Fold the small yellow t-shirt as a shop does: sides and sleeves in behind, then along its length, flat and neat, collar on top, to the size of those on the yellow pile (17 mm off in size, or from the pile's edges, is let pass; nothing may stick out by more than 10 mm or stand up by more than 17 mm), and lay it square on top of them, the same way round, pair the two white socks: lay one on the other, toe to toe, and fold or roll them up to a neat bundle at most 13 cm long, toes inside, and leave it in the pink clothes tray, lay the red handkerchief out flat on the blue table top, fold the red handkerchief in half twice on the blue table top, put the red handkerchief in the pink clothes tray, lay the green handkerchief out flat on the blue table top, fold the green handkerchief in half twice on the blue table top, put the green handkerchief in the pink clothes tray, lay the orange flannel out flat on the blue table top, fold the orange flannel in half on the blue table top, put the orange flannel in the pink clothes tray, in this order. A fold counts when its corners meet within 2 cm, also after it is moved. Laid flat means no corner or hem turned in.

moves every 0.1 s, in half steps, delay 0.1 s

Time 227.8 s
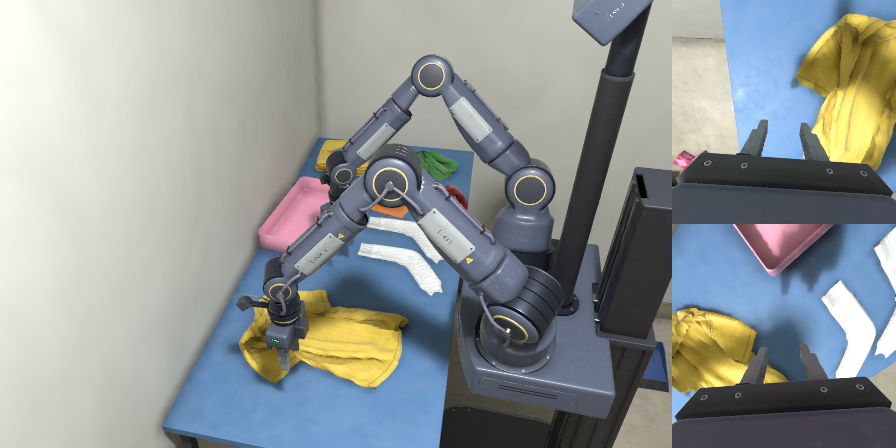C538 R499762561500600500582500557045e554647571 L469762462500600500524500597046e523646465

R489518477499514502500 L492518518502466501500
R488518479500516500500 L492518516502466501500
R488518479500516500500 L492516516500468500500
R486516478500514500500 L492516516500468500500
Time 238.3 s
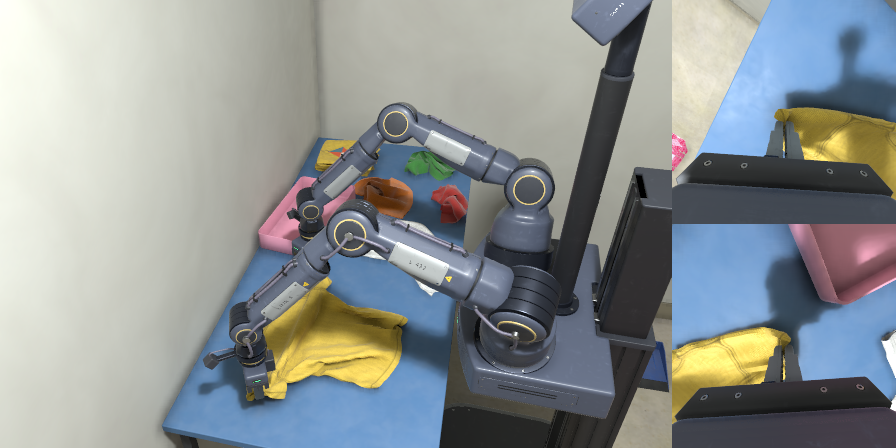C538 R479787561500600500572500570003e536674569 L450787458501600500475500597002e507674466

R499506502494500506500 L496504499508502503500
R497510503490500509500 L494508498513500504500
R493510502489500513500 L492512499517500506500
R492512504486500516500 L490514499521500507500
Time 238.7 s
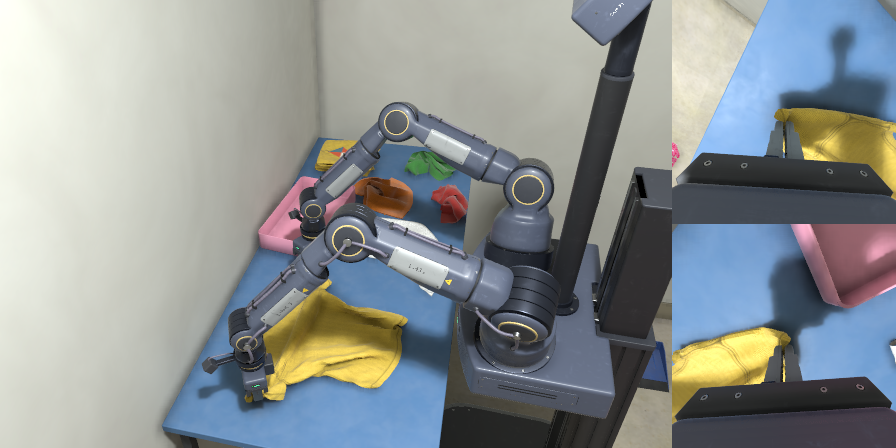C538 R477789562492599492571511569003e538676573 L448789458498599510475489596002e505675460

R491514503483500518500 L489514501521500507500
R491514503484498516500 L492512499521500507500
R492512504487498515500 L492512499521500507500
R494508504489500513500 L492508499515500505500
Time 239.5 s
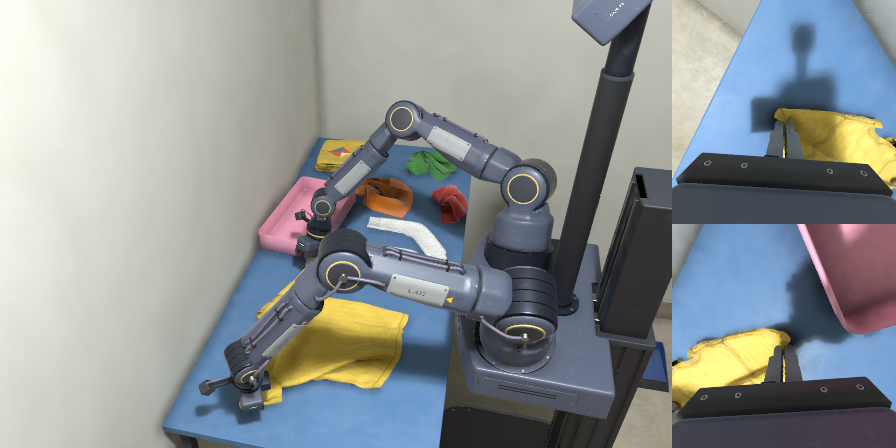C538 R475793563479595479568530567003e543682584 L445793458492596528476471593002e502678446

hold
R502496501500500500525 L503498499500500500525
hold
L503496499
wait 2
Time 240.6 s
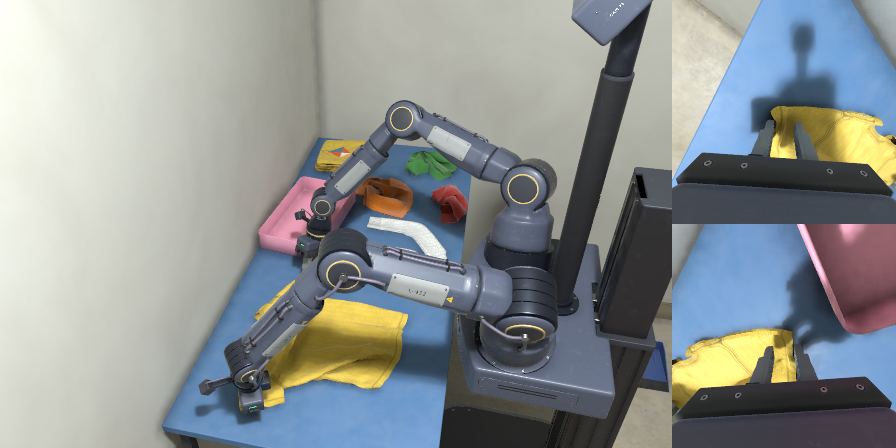C538 R475792563479596479568530567028e543681585 L445792457492596528476471593027e502677446

R505452510 L499458485
R505444510500500500503 L498450482
R506452506503496499500 L500456487498504499500
R508468503505490497505 L505468491496510501500
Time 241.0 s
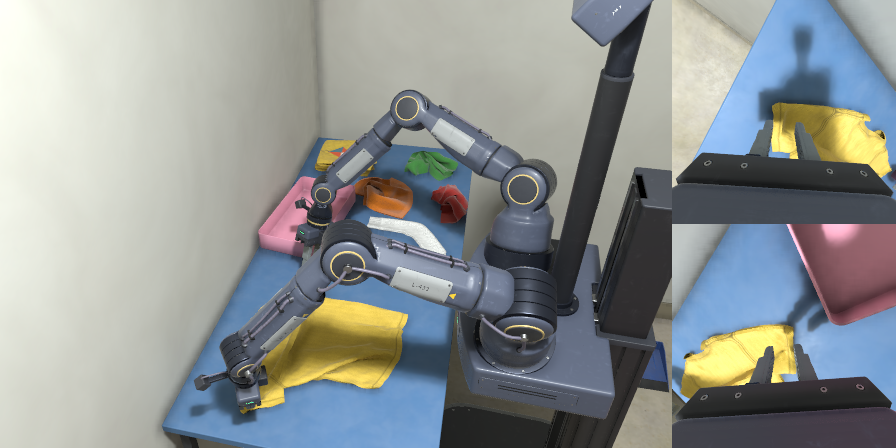C538 R476782565479596479568529568028e547674585 L445783454493596528477471593030e504671445

R511480498508486496500 L512476496492514499500
R519482494508486496506e503486497 L520480498492514499504
R528484486508486496500 L529482501491516501500
R533486484508486496500 L536484499489516501500
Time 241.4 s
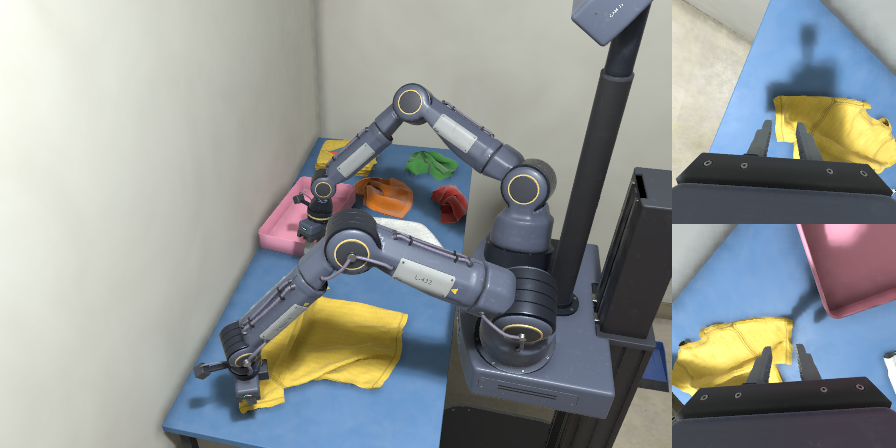C538 R479778564484597483561524576034e548669584 L448779454495597523487477597034e506666448

R539488479508484494500 L542484500490516499500
R545488473508484494504 L551486500492516499503
R553488469508484496500 L558488503491516501500
R558490465508484496500 L565488507491516501500
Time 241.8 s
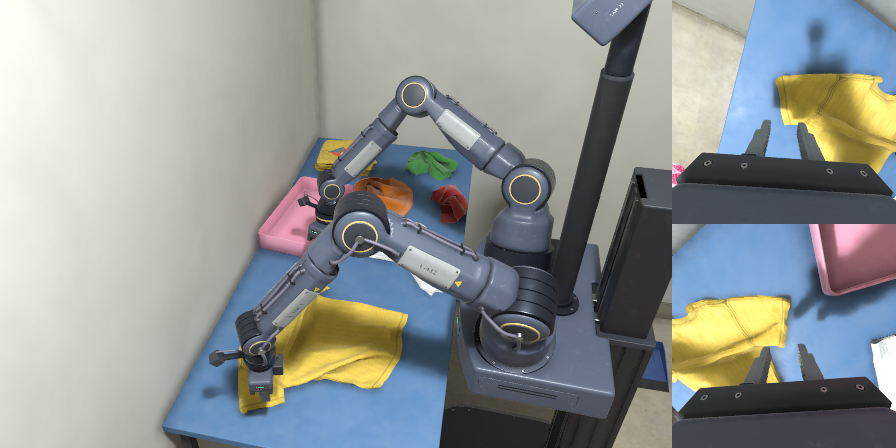C538 R488776559489599487552517583038e549662580 L458776454497599516499484599037e510658450

R564492460508484494500 L575490510490516499500
R568492455508484494503 L581490510490514499504
R570492450508484494500 L586492514492514499500e532464530
R578494444508484494500 L594492517492516499500
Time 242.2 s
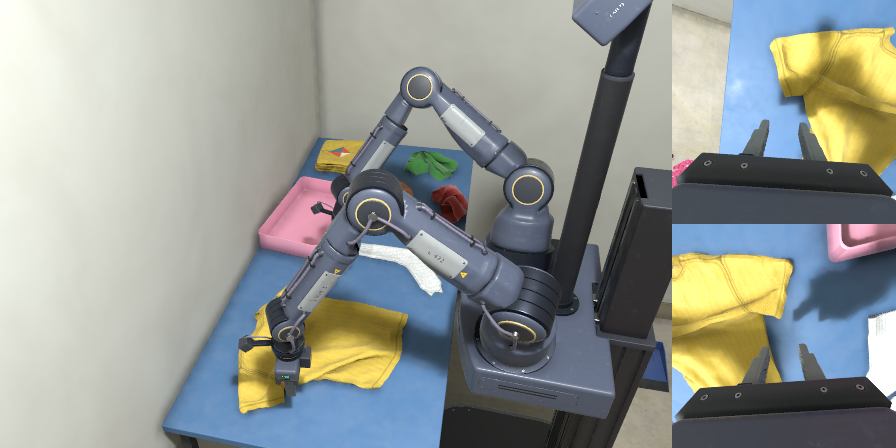C538 R502774549494599492542510590041e550654573 L475774456499600510510490599041e517649455

R582496439508484496500 L600494521490516499500
R588496435508484496503e500466443 L606496523489516501503
R586496434508486496500 L607498526491514501500
R579498434506488496500 L600498528492512499500
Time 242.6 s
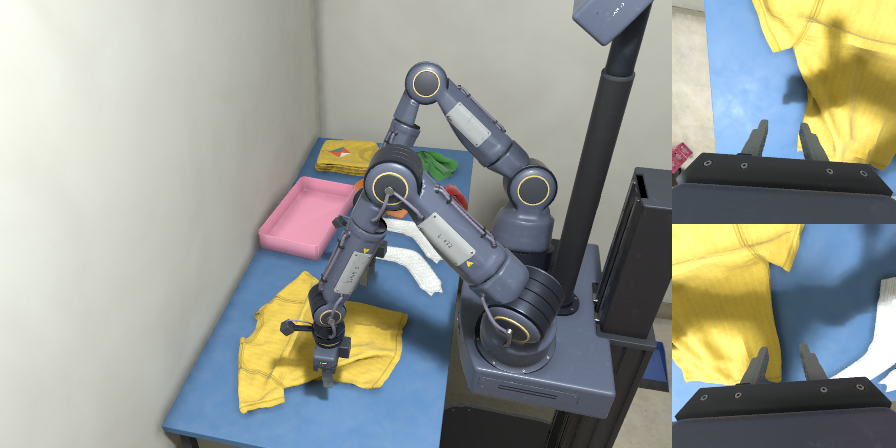C538 R520774536497600497532504595044e550646561 L497774461499600503521497598044e526642461

R565498446506490496500 L583498524494510498500
R546500463503494497500 L557498517496508499500
R526500479501496498500 L533500509
hold
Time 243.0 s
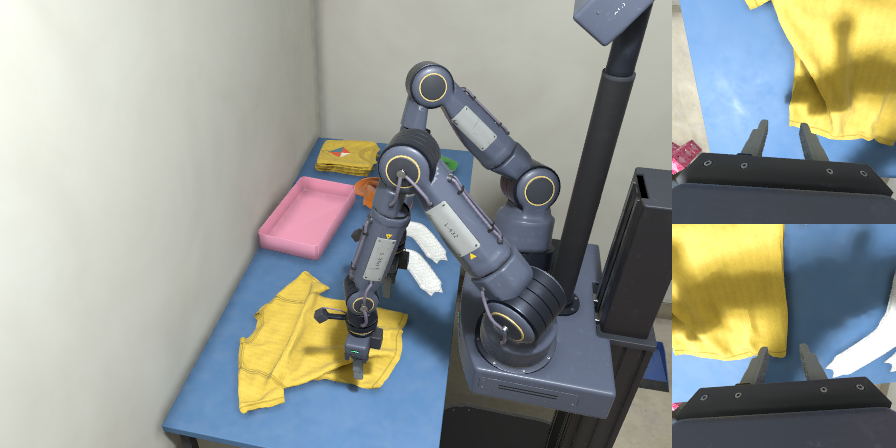C538 R530774527499600500527500596044e550642550 L510774465499600500527500596044e531639467

hold
hold
R504506499 L504504501
R507514498 L506512502
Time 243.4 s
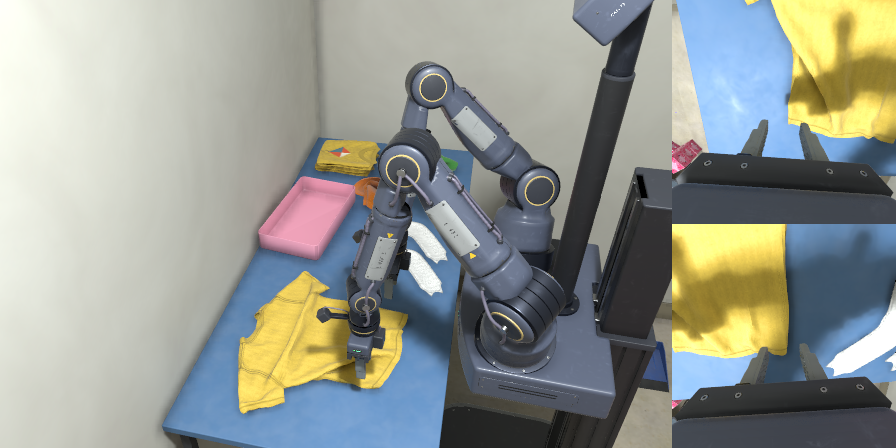C538 R530774527500600499527501596044e549643550 L510774465500600500527500596044e531640467

R512524496 L508524503
R514530496 L508532501
R516536495 L512536502
R518540496 L512540502
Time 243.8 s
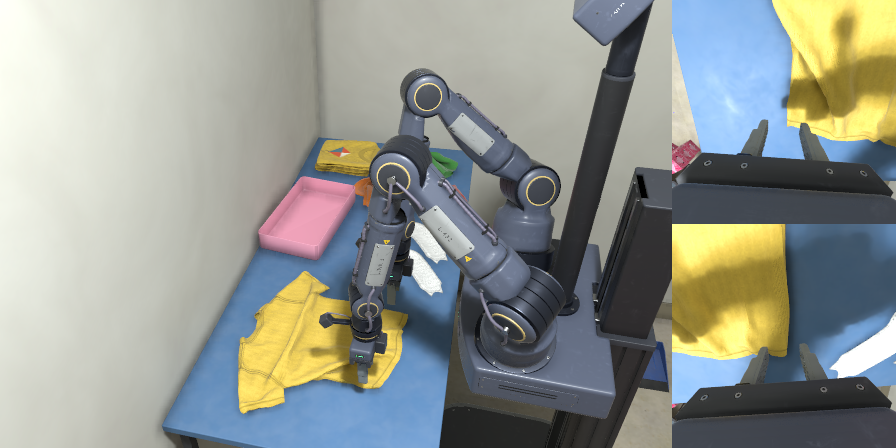C538 R532781526500600499527501596044e545646543 L512781466500600500527500596044e525645467

R518540496 L511540504
R518540496 L511540504
R516536495 L511536504
R516534495 L512534502
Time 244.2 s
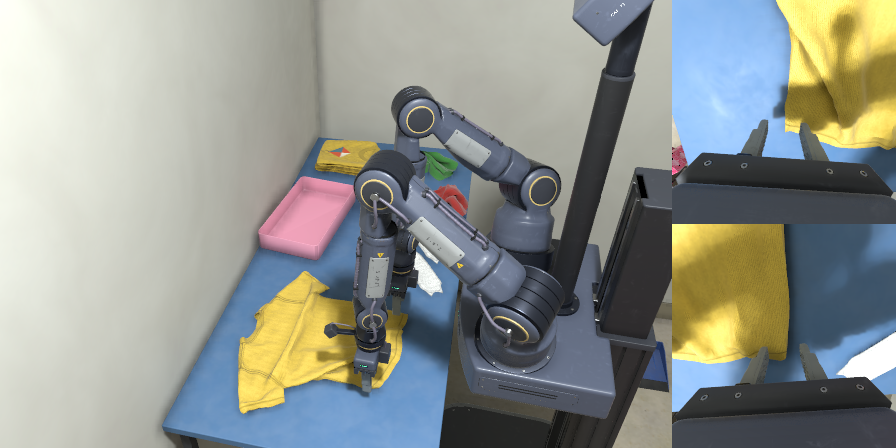C538 R536789525500600499527501596044e540652532 L514789466500600500527500596044e519652467

R514526496 L510526501
R509518497 L506518502
L504508501
R502502501
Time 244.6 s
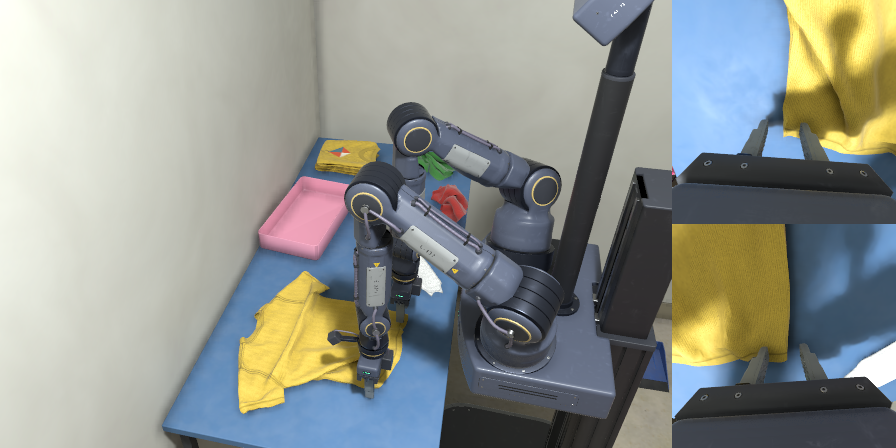C538 R538794525500600500527501596044e538657525 L515794467500600500527500596044e516657467

hold
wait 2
L502500501
R503502499 L502502501
R503504499 L502504501
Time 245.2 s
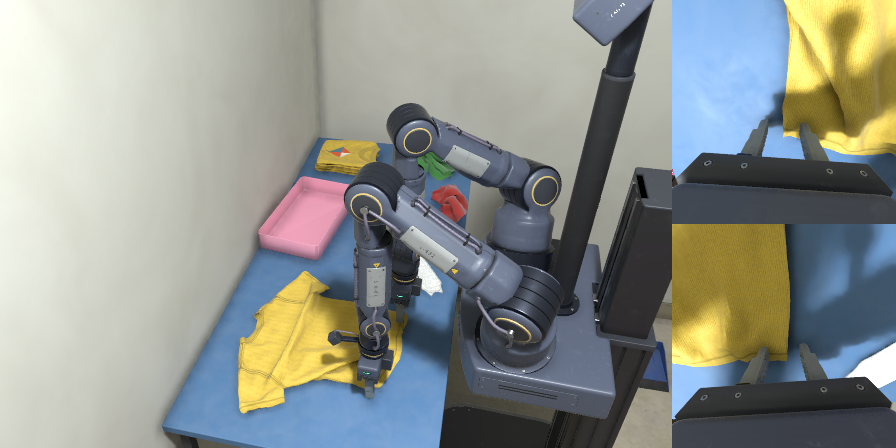C538 R538794525500600499527501596044e538657525 L515794467500600500527500596044e516657467

R502504501 L503504499
R502504501 L503504499
R502504501 L502504501
R502504501 L500504500
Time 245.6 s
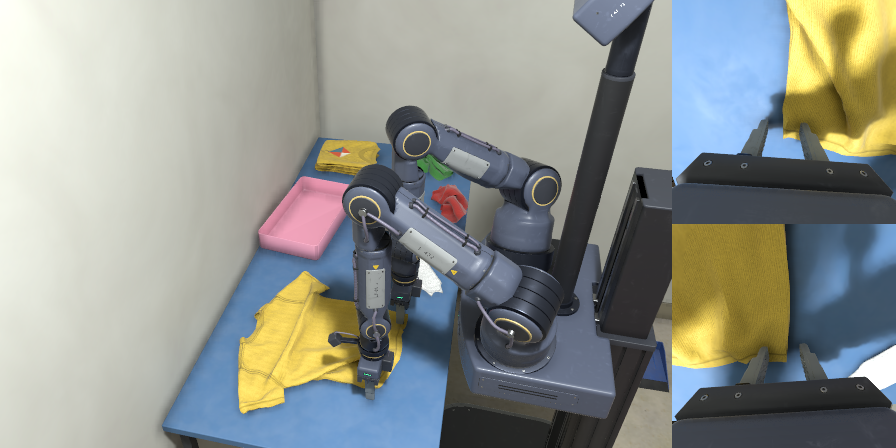C538 R538795525500600500527501596044e538658524 L515795467500600500527500596044e515658467

R502504501
L500502500
R503504499 L502504501
hold
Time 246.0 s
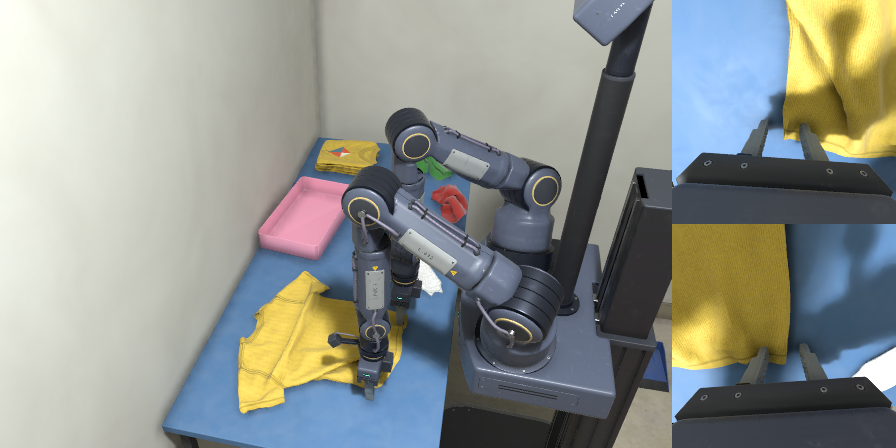C538 R538796525499600499527501596044e537659523 L515795467500600500527500596044e515658467

hold
R502504501
hold
hold
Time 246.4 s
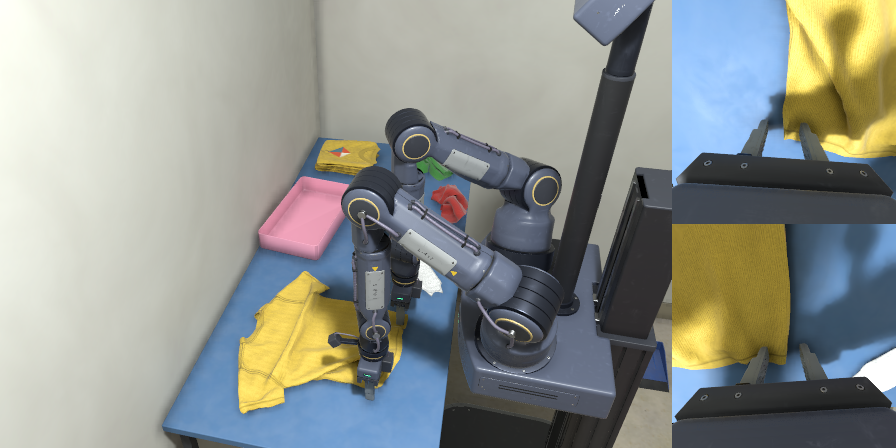C538 R538796525499600499527501596044e537659523 L515795467500600500527500596044e515659466

R502504501503500499497 L501502498498500499497
L502504501
R501502498502500501494 L502504501499500502493
L502502501
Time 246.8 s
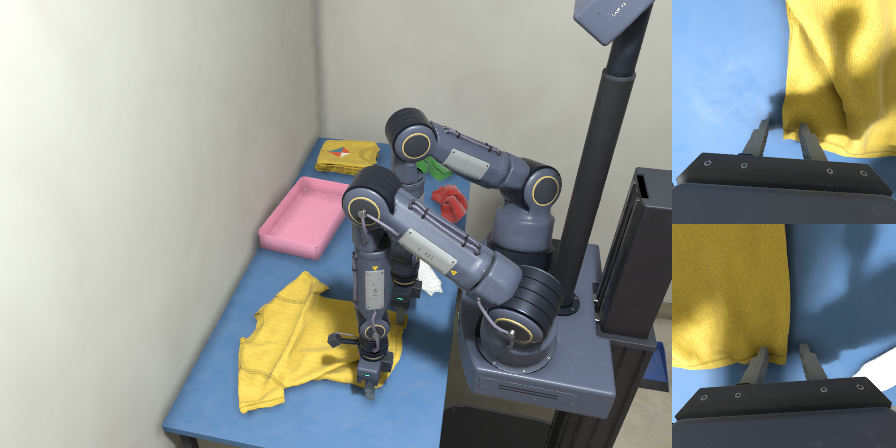C538 R537796525499600500527501596038e538659523 L515795467500600500527500596038e515659467

R501504498500500500497 L502502501497500501497
L502504501498500499500
R501502498503500499496 L501504503498500499497
R501502496503500499500 L503502503
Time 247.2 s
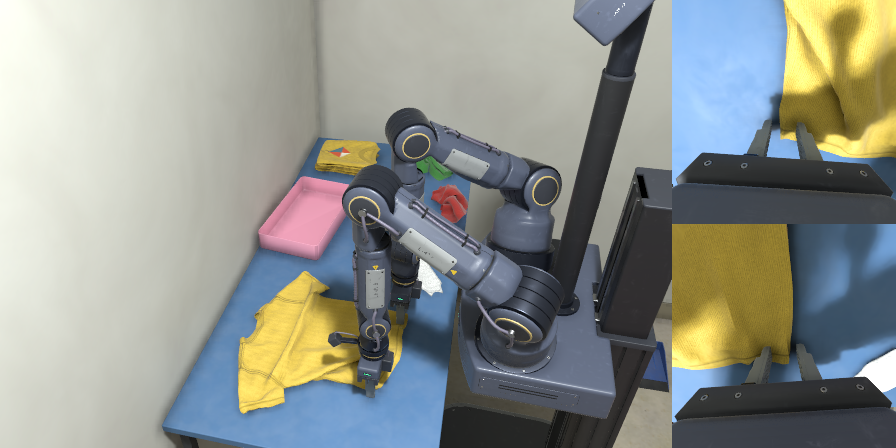C538 R537796524500600499527501596031e537659523 L515795467500600500527500596031e515659467

R501504496500500500497 L502502501499500502496
L504504501
R501504498502500501497 L504504501500500500497
L503502503
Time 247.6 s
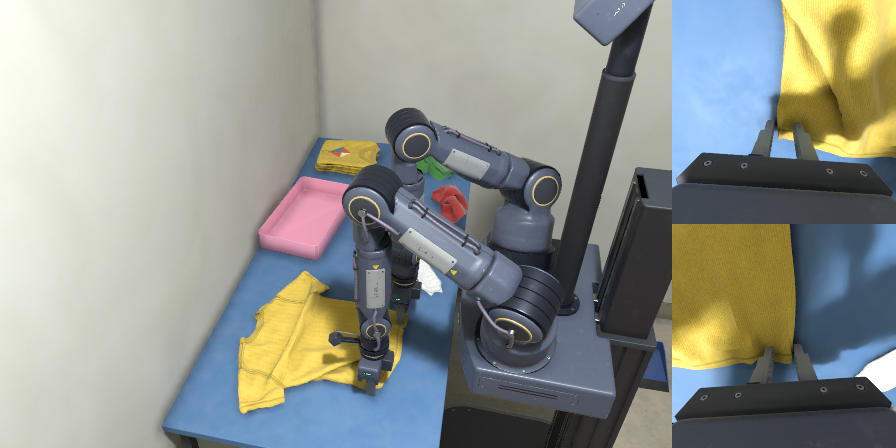C538 R537796524500600499527501596025e538659523 L515795468500600500527500596024e515659467

R501502498500500500496 L501504503498500499497
R501502496500500500500
R501504498500500500497 L501502503499500502496
hold
